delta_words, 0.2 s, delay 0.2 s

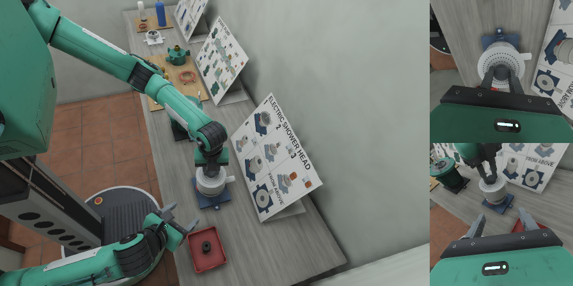R -74 719 257, 45 58 68, 83 0 -56, 76. L 7 762 431, 0 100 0, 100 0 7, 33. Base. Camera 915, 2 81 59, 100 -3 0

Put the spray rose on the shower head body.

R right 0 L left 1 down 1 near 1 cw 52 close 33 B500500500
